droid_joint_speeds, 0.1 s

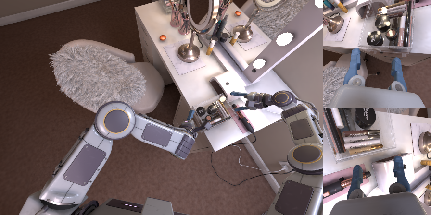R joints 98 34 13 43 -42 -56 53, 532 -303 829, 21 61 -77, 68 47 56, 72. L joints 103 -14 62 97 52 44 129, 399 -112 830, 72 -35 -60, -69 -47 -56, 72. Torso joints 475. Base. Camera 215 10 1412, 36 6 -93, 17 -98 0

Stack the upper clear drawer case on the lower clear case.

[-0.16, -0.04, 0.02, -0.01, 0.01, 0.14, -0.07, 0.00, -0.37, 0.03, 0.01, -0.29, -0.22, 0.15, -0.47, 0.00, -0.001, 0.000, 0.000, 0.00]
